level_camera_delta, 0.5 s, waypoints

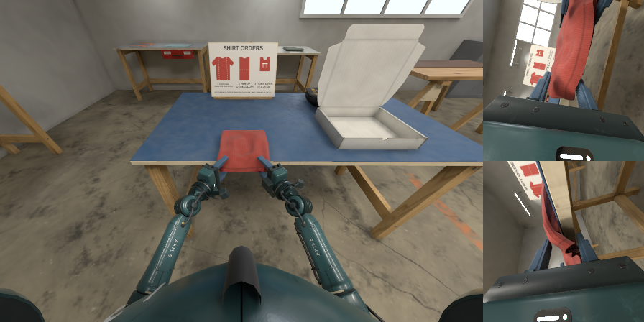R 73 423 449, -47 3 88, 0 100 -3, 48. L -61 421 447, 47 3 88, 3 100 -4, 48. Base. Head 0 42. Camera 424, 0 67 74, 100 0 0

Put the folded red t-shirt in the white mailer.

R500497500500500500477 L500497500500500500477 B500500500
